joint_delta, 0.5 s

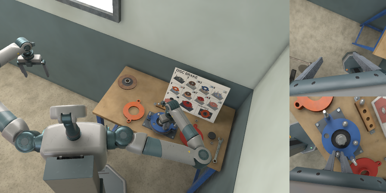R joints 105 111 -103 134 -93 95 3, 274 -546 72, 0 0 -100, 35 -94 0, 20. L joints 118 49 -103 97 -71 96 -133, 595 323 270, 0 0 -100, 0 -100 0, 128. Torso joints 671. Base. Camera -464 -218 1442, 59 -12 -80, -8 -99 8

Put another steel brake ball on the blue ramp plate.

R492500490501490486501497 B500500500
